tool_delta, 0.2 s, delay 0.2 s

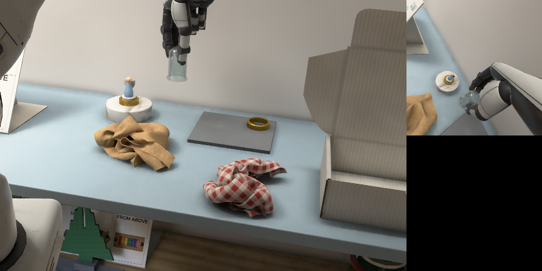R -41 340 1226, 0 100 0, -35 0 94, 38, tips 22 36 177, 33 95 178, 9 96 178, -14 60 80, -31 60 73. Camera 531, 3 41 91, 100 -6 0

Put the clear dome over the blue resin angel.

R572564502500500490485t500513498i500493499m500493498r500502499l501500500
